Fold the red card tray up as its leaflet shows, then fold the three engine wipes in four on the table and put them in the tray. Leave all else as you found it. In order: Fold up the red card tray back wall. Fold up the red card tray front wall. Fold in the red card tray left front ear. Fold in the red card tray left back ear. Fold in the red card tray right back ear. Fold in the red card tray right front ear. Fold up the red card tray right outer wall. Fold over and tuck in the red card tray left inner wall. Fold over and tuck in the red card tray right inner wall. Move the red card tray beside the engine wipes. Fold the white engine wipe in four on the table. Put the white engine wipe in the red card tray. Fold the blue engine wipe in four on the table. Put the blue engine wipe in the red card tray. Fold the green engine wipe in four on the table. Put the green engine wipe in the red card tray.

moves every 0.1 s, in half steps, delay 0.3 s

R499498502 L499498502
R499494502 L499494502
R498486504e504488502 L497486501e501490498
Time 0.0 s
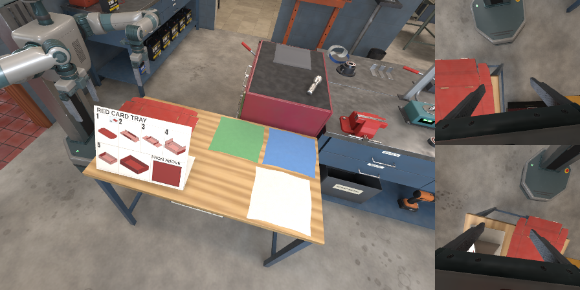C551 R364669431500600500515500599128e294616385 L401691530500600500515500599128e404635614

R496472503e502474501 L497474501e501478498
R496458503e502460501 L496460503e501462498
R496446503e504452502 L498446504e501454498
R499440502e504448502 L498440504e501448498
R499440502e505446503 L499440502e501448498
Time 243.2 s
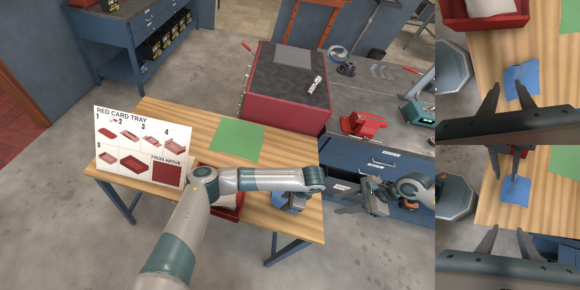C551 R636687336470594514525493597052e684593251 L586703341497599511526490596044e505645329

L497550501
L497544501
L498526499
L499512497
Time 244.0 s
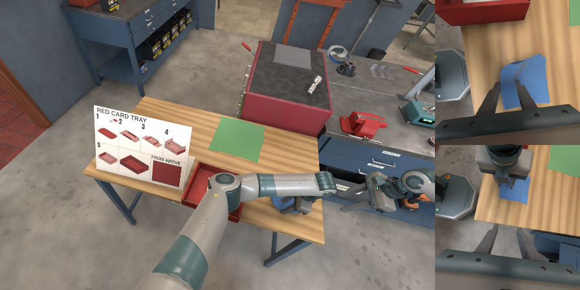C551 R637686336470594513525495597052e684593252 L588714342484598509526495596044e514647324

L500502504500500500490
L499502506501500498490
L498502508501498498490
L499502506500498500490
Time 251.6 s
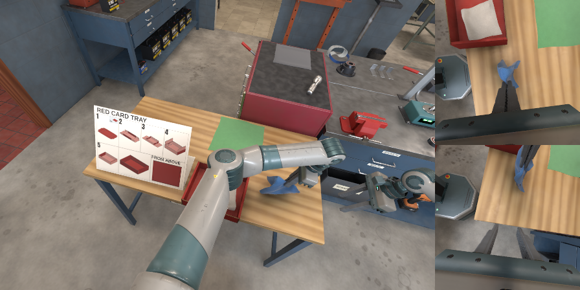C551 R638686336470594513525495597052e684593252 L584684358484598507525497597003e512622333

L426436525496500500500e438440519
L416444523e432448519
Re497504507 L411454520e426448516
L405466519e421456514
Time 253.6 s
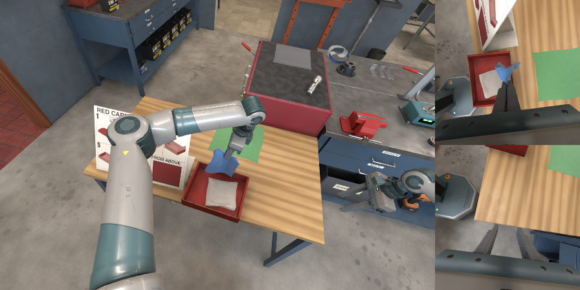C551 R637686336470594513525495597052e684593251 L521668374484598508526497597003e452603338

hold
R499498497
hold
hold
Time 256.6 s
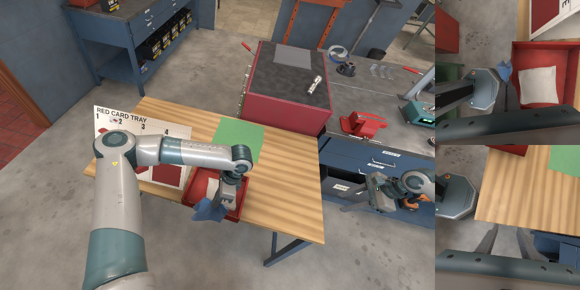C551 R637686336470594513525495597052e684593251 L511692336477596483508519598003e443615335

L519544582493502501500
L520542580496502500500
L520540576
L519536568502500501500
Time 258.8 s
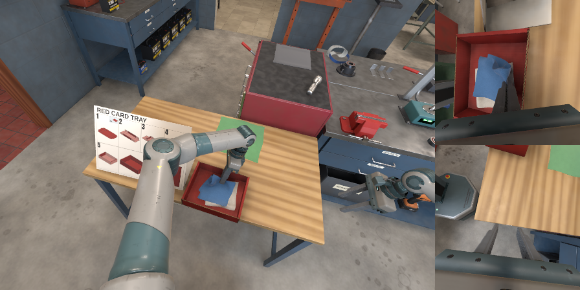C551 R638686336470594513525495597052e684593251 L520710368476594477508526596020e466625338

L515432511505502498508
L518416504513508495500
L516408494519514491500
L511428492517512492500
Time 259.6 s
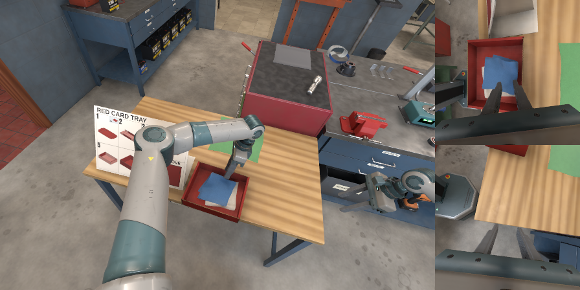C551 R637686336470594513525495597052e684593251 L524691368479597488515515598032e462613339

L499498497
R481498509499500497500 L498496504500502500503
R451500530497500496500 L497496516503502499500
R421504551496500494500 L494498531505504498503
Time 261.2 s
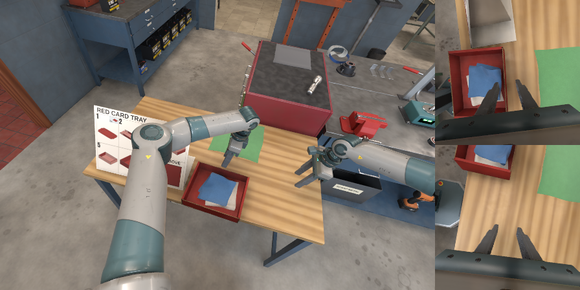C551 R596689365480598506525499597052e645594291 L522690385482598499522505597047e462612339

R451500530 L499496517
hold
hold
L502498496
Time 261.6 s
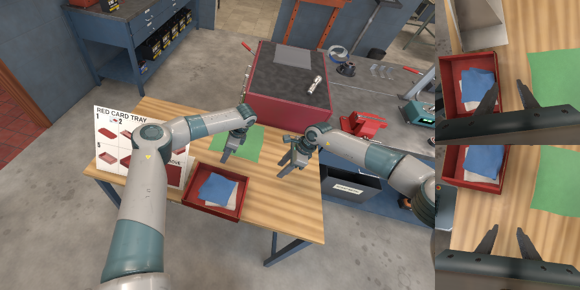C551 R580690375483598503525501597052e626598300 L521690391483599504525501597052e463611339

hold
hold
hold
Le510490502
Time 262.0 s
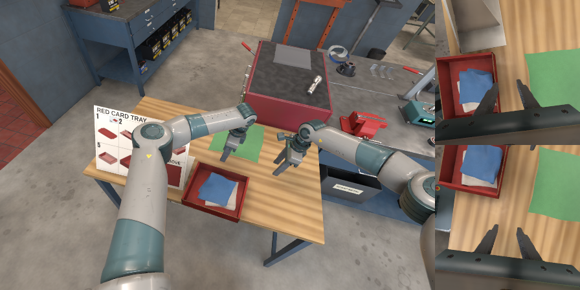C551 R579690376483599504525501597052e626598300 L521690392483598505526500597052e463611339

Le514474502
Le518458504
Re492504503 Le521450503
Le523450502
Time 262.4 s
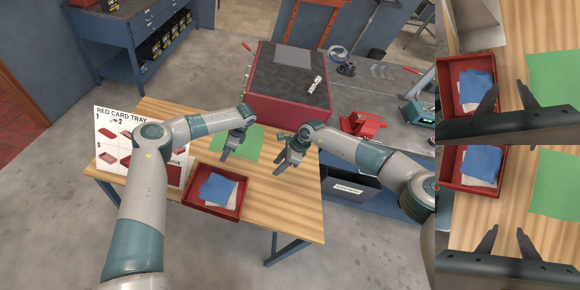C551 R579690376483599504525500597052e626598300 L520691392483598505525500597052e463609340

Le524448500
Le527450499
Le529452498
Le534454498
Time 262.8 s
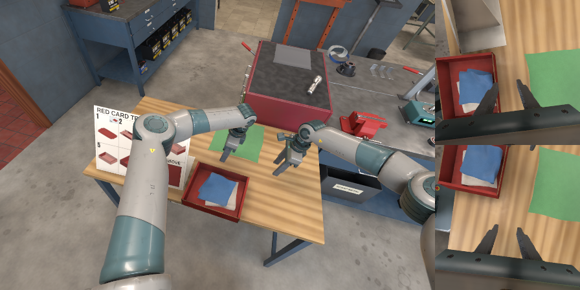C551 R579690376483599504525500597052e626597300 L521690392483598505525500597052e466600340

hold
hold
hold
R499498497
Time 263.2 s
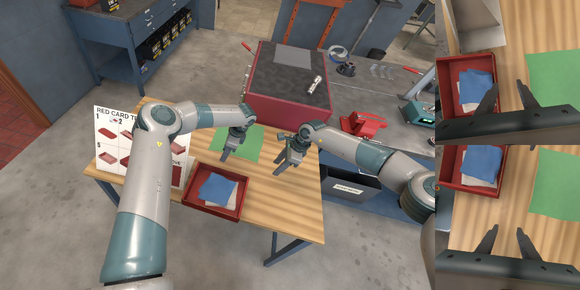C551 R579690376483599504525500597052e625597300 L521690392483598505526500597052e470591339

hold
hold
hold
B501500500
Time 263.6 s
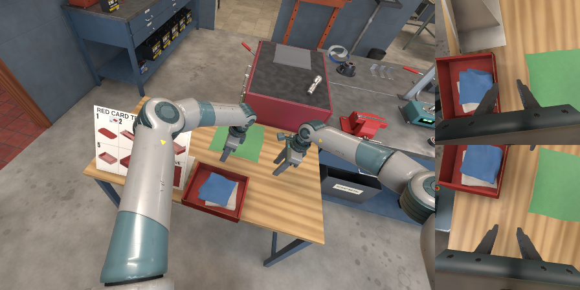C551 R579690376483599504525500597052e625597300 L521690392483598505525500597052e470591339

B505501500
B513501500
B522502500
B530503500
B536504500
B541505500
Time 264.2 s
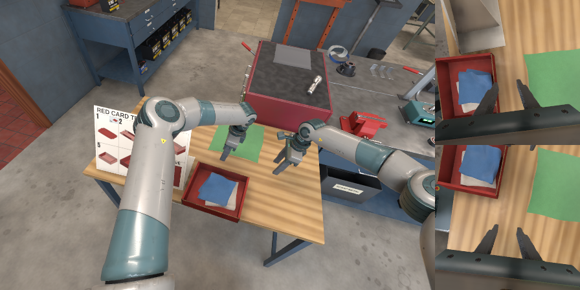C551 R579690379483599504525500597052e626598305 L521690395483598505525499597052e471591344

B545505500
B547505500
B546505501
B545505501
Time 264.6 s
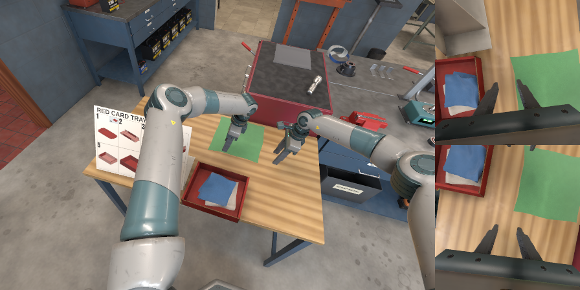C551 R582690396483599504525500597052e629598322 L524690411483598505525500597052e474591361

B542505500
B538504500
B532503500
B525502500
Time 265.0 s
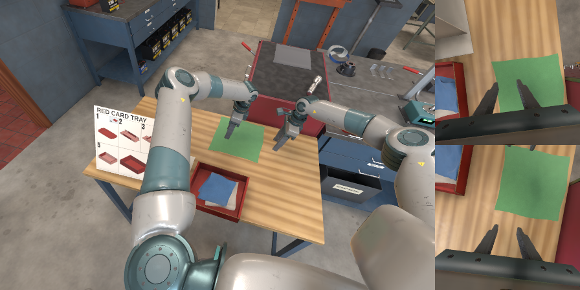C551 R586690415483599504525500597052e633597341 L528690431483598504525500597052e477591380

B517502500
B508501500
hold
hold
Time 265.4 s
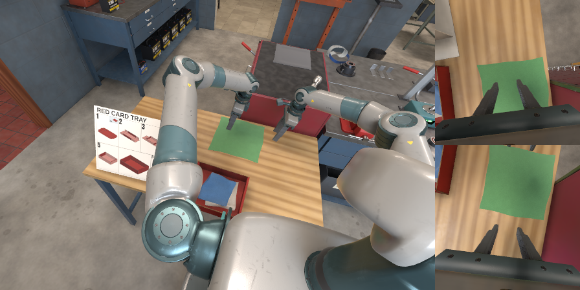C551 R588691428483599504525501597052e635597352 L530691443483598504525500597052e479590391

hold
hold
hold
hold
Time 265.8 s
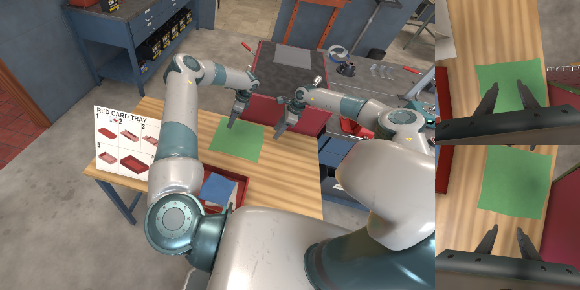C551 R588690428483599504525500597052e635597352 L530690444483598505525500597052e479591392

hold
hold
hold
hold
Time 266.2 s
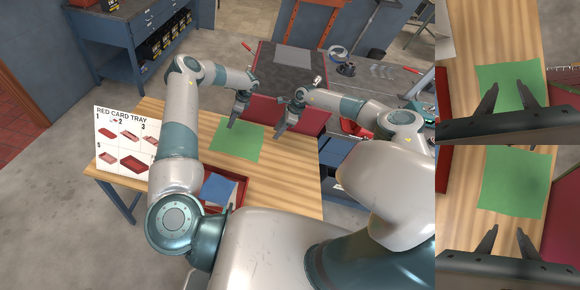C551 R588690429483599504525501597052e635598352 L531690444483598504525500597052e479591392

R483522503 L482522505
R465544508500502500500 L464544510500502500500
R450564512 L447562515
R447566515 L443568517500502500500
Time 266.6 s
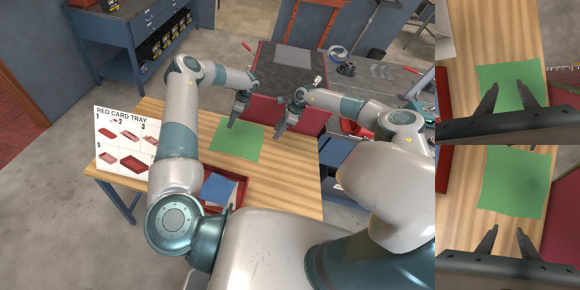C551 R588690429483599504525500597052e635598353 L530690444483598505525500597052e479591392

R448568513502502501500 L443568517500502500500
R450562512502504501500 L448564516
R468542507 L464542510
R483520503
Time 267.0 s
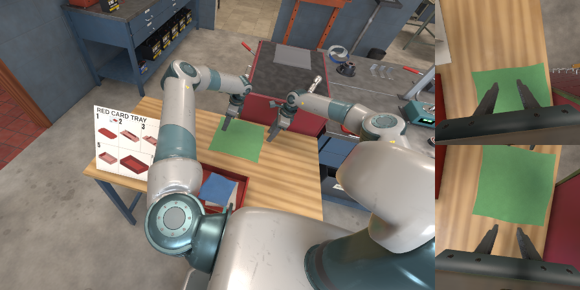C551 R580701431483599503526501597052e625608356 L522701447483598504526500596052e475599392

L496502500
hold
hold
hold
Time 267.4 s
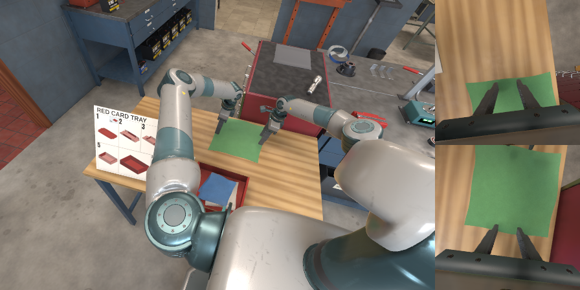C551 R575708433483598504527501596052e619613356 L516708449484599504527500596052e473603392

hold
hold
R503496495 L503496495
hold
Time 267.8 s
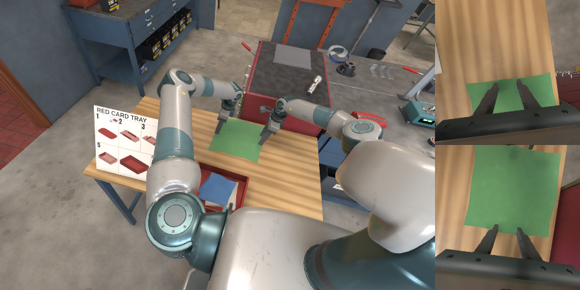C551 R575708433483598504527500596052e619613356 L516708449483599504527500596052e473603392

hold
hold
R502518496 L501518498
R502534496 L501534498
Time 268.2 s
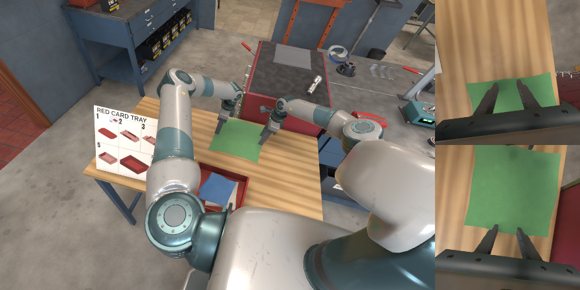C551 R575708433483598504527500596052e620612356 L516708449483599504527500596052e473603392

R502540496 L502540496
R501530498 L504528497
R500516496 L502514496
hold
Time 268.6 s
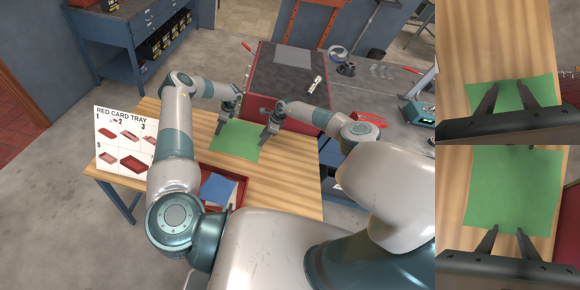C551 R575713433483598504527501596052e618616356 L516713449483599504527500596052e474606392

hold
hold
R502502496500500500490 L501504498499502502492
R502502496500500500490
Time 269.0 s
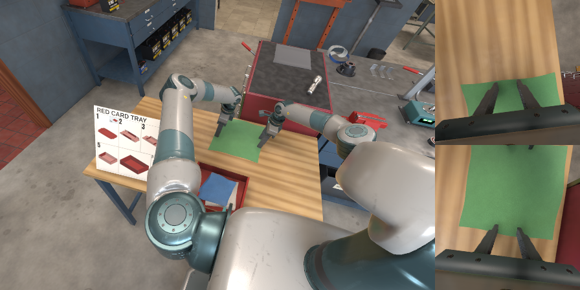C551 R575714433483598505527500596052e618617356 L516714449483599505527500596052e474607392

L502502496500500500500
hold
hold
hold
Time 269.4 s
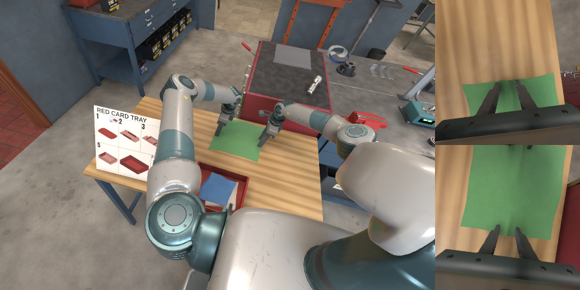C551 R575714433483598505527500596042e617617356 L516714449483598505527500596044e474608392

R502502496500500500492 L500502496499500502490
hold
hold
hold
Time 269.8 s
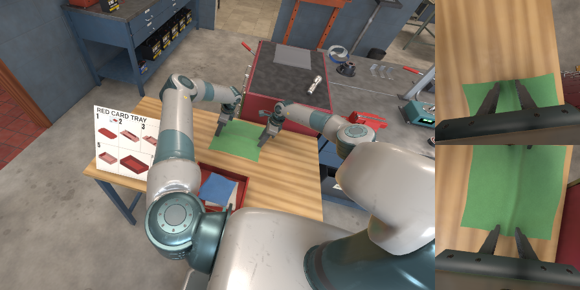C551 R575714433483598505527500596034e617617356 L516714449483599505527500596035e474608392

R502502496500500500490 L501502498500500500492
R502502496500500500490
R502502496500500500492 L501502498500500500490
hold
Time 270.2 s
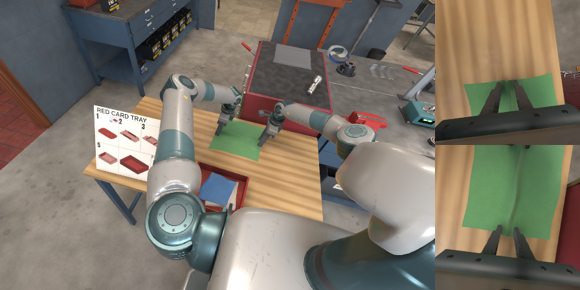C551 R575714433483598505527500596024e617617356 L516714449483598505527500596026e474608392

L500502496
hold
R502502496500500500492 L500502496500500500493
hold
R501502494500500500495 L500502496500500500495
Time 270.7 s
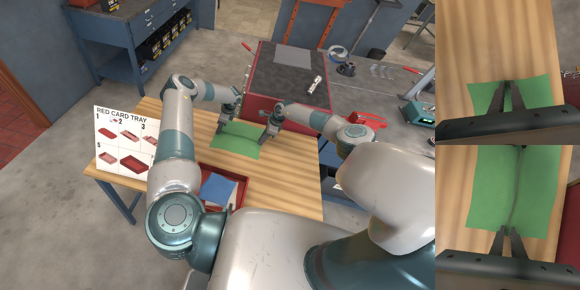C551 R575714433483598505527500596016e617618356 L516714449483598505527500596016e474608392

hold
hold
hold
hold
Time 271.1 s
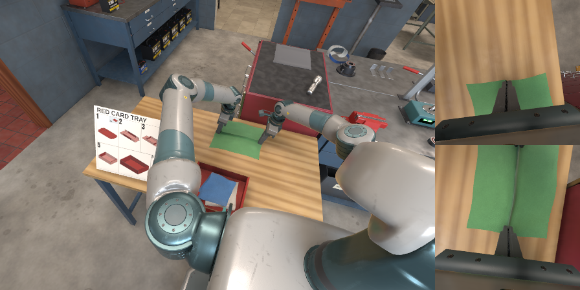C551 R575714433483598505527500596002e617617356 L516714449484599505527500596002e474608392

R502502496
hold
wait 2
R502490496 L499490497
R502476496 L499476497
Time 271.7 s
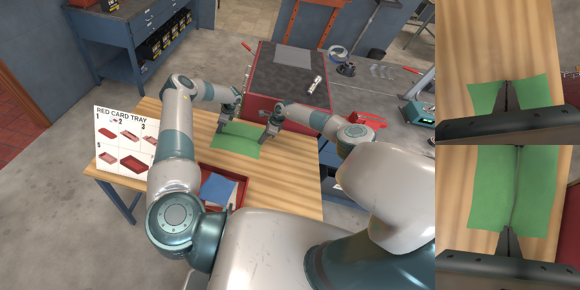C551 R575714433483598505527500596002e617617356 L516714449484599505527500596002e474608392

R502452496503500499500 L501452498502500501500
R503432495 L502432496504500500500e492460498
R505420494505498498500 L503420495504500500500e490450498
R510418494505498498500 L505418494505500498500
R515418492507498499500 L513418491507500499500
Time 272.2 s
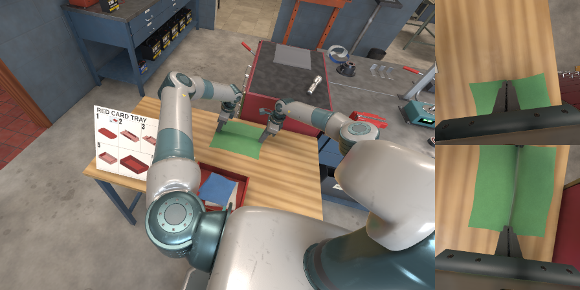C551 R575708433484599506527499596002e620612356 L516708449483598506527499596002e472603392

R522420491509498500500 L520420490510498498500
R535422488510498498500e547434485 L531422486510498498500
R546428486510500498500 L543428485510498498500
R562440481511500496500 L558442481510500498500e527466499
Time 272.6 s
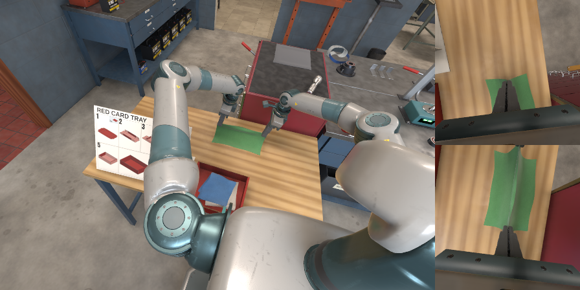C551 R577695433485598510526495596002e627601355 L518695448485598510527494596002e468594391

R576454478510500498500 L573454477510500498500e543472503
R592470475 L590470474508500497500e562478505
R602482471503500499500 L600480472
R610492468 L609490470
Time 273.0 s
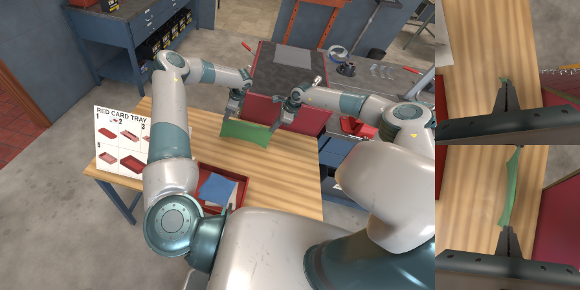C551 R586684430486598516526488596002e638589350 L527684446486598516526488596002e471586390

R615494468 L614494470
R617496467 L617498467e605510503
R617498467 L617498467
R615500466e568504455 L613500467
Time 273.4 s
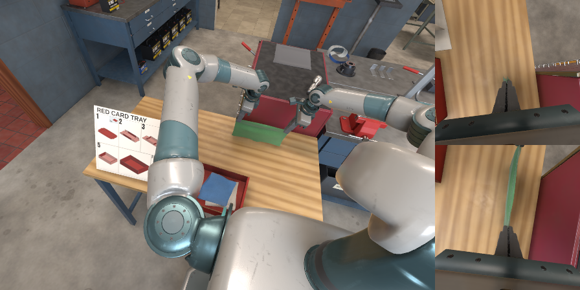C551 R604682425486598518526486596002e653586343 L545682441487598517526487596002e484585391

R610500468 L608500469
R598500471 L597500473
R584502476 L584500476
R567502480 L565502480
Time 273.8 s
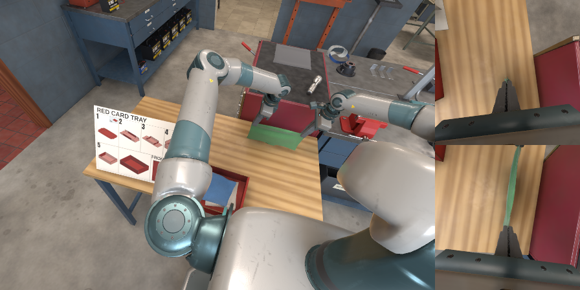C551 R624682420486597518526486596002e666586335 L565682436487598517526487596002e501586390

R549500485 L547502485
R529498489 L526500492e538508494
R511498494 Le522502495
hold
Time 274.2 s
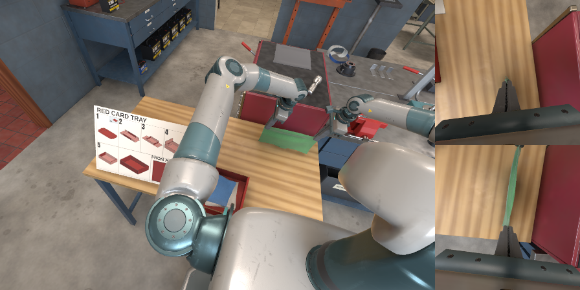C551 R637683417486598517526487596002e673588329 L578682432487598517526487596002e512589389

L496498498
hold
hold
B497500500
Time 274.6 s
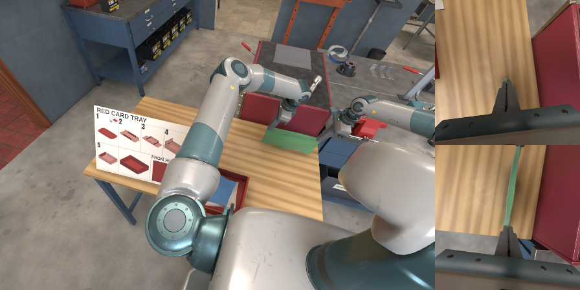C551 R639683416486598517526487596002e674588328 L580682432487598517526486596002e514588388

B487499500
B472498500
B458497500
B448496500
L497492492502500501500 B441495500
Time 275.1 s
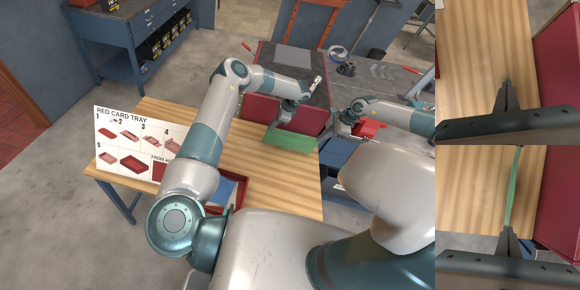C551 R638684414486598516526487596002e673588322 L579684429487598517526487596002e512588383

L498500499 B439495500
B441496500
B448496500
B457497500
